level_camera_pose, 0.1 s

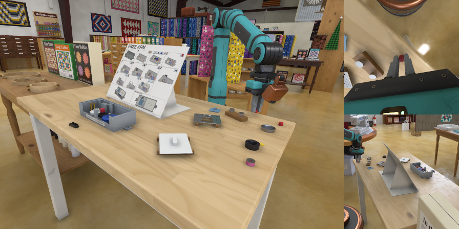R 366 249 742, 0 100 0, 96 0 27, 15. Base. Camera 277, 1 36 93, 100 -4 0
R591562435500600500596500527015 B500500500

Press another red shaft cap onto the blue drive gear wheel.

R578555429500600500596500527000
